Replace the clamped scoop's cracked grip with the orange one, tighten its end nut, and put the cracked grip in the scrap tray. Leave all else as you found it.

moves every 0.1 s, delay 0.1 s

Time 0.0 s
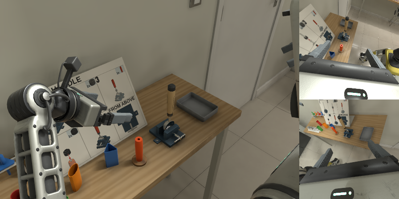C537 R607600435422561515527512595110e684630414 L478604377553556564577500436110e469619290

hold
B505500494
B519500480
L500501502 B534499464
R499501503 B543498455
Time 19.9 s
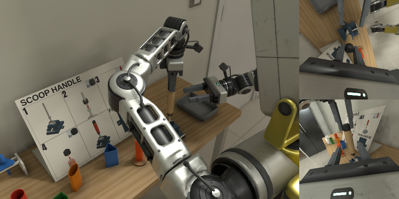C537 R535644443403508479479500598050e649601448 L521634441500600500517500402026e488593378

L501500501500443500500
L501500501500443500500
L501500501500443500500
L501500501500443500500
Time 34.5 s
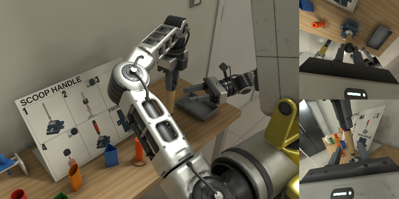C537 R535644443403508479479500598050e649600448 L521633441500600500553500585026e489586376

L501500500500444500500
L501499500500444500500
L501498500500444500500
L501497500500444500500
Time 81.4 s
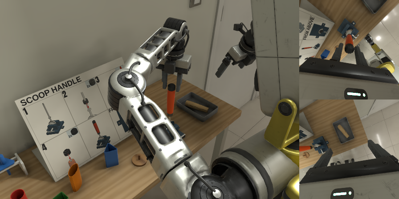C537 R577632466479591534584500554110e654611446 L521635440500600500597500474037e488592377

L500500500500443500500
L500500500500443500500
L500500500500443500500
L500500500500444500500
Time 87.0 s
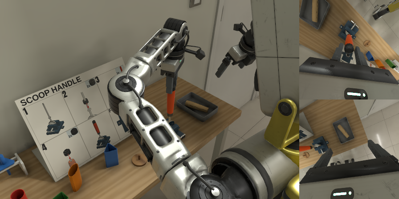C537 R577632466479591534584500554110e654611446 L521635441500600500473500404037e487596378

L500500500500444500500
L500500500500444500500
L500500500500444500500
L500500500500444500500
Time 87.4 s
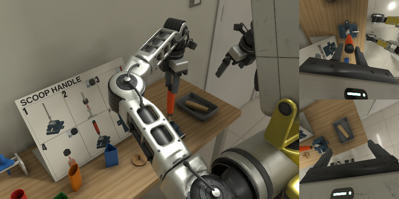C537 R577632466479591534584500554110e654611446 L521635440500600500552500415037e488594378

L500500500500444500500
L500499500500444501500
L500500500500444501500
L500500500500444500500
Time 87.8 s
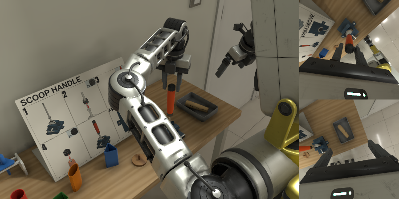C537 R577632466479591534584500554110e654611446 L521635441500600499598500480037e488592378

L500500500500444500500
L500500500500448500478e501491497
L500500500500467500500
L500500499500491501500
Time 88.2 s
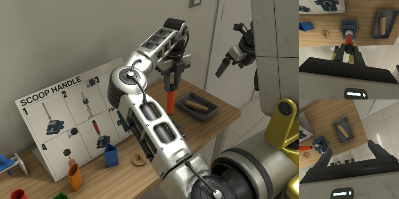C537 R577632466479591534584500554110e654611446 L521635441500600500584500554027e488590377

L500500500500520500500
L500500500500544500500
L500500500500555500500
L500500500500556500500
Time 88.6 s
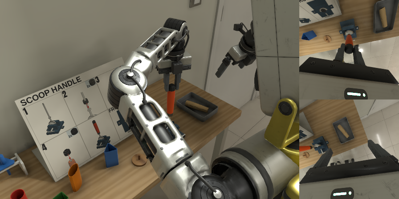C537 R577632466479592534584500554110e654611446 L521635441500600500598500519026e488590377

L499500499500556500500
L499500499500557500500
L499500500500557500500
L499500500500556500500
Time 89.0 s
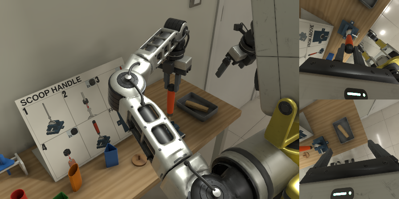C537 R577632466479591534584500554110e654611446 L521635441500600500580500440026e488593378

L499500500500556500500
L499500500500556500500
L499500500500557499500
L499500500500557499500
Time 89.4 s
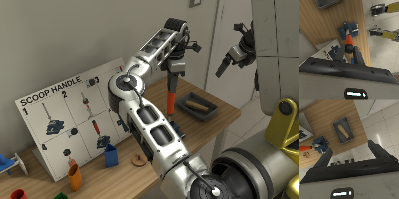C537 R577632466479591534584500554110e654611446 L521635441500600500510500401026e487595378

L499500500500557500500
L499500500500553500500
L501500499500535500500
hold
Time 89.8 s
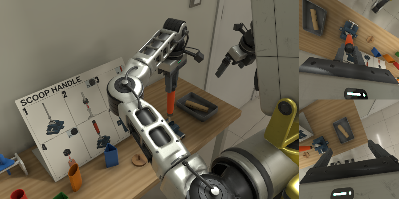C537 R577632466479591534584500554110e654611446 L521635441500600500439500421026e487597379

hold
hold
L500500499499524500500
L500500499499543500500
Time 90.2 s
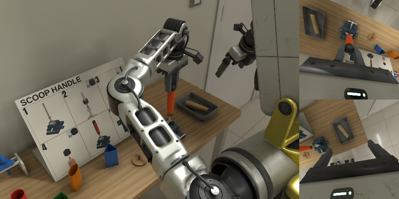C537 R577632466479592534584500554110e654611446 L521635441500600500432500427026e487597379

L500500499500533500500
hold
L500500499500504500500
hold
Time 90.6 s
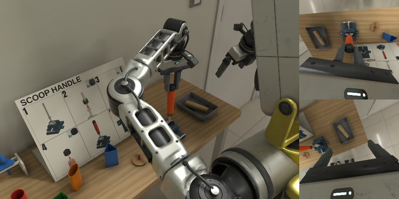C537 R577632466479591534584500554110e654611446 L521635441500600500410500456026e487597379

L500500499500502500524
hold
hold
hold
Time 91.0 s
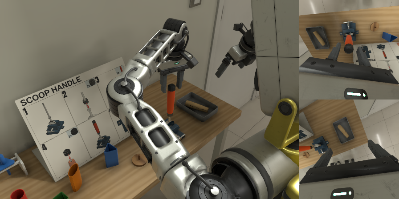C537 R576632466479591534584500554110e654611446 L521635440500600500410500457050e487597379

L500499500
L500492500
L500484500500500500540e505486499
L501477499500499500540e506478496
L501474496501498500540e503476492
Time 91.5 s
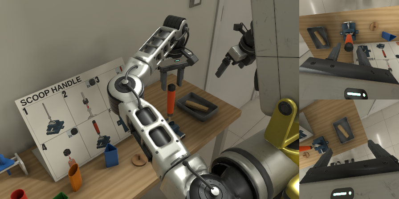C537 R577632466479591534584500554110e654611446 L521632440500600500409500457059e488595378

L501478490505496499521e492481487
L501486483508493499500
L501491476511490499500
L502492471513488498500
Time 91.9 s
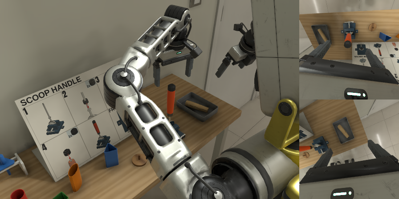C537 R577632466479591534584500554110e654611446 L521623436501600507412504452110e485587373

L502492468514487497500
L501492468513486497500
L501491469513487498500
L502492472512488498500
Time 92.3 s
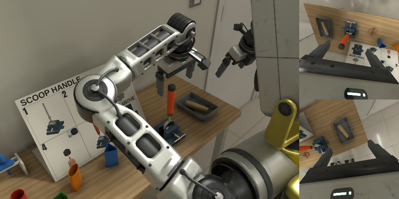C537 R576632466478591534584500554110e654611446 L522620423500596527423517439110e472585359

L501494479509491499500
L500497487505494499500
L500499494
hold
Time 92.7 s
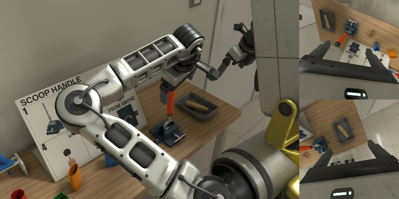C537 R577632466478591534584500554110e654611446 L522617414497592540433528432110e467584350

L500500500500500500500
hold
hold
hold
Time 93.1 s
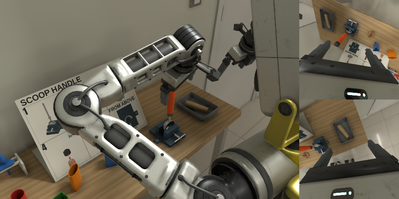C537 R577632466479591534584500554110e654611446 L522617414497591541433529431110e467584349

hold
hold
hold
hold
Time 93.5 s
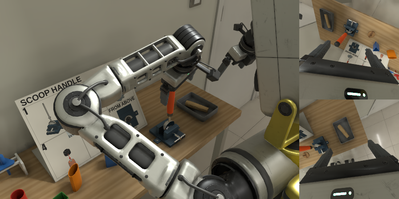C537 R577632466479591534584500554110e654611446 L522617414497591540433529431110e467584349

done
